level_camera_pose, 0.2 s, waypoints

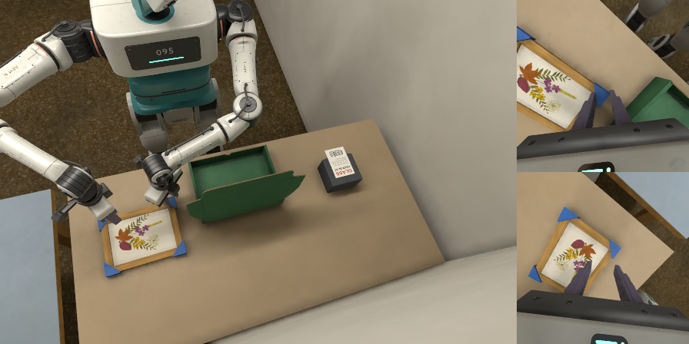R -363 1011 284, 0 100 0, -70 0 71, 54. L -193 1066 355, 0 100 0, 45 0 89, 32. Base. Camera 1959, 9 91 40, 100 -10 0
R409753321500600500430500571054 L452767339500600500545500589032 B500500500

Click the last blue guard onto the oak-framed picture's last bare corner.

L451769338500600500545500589020
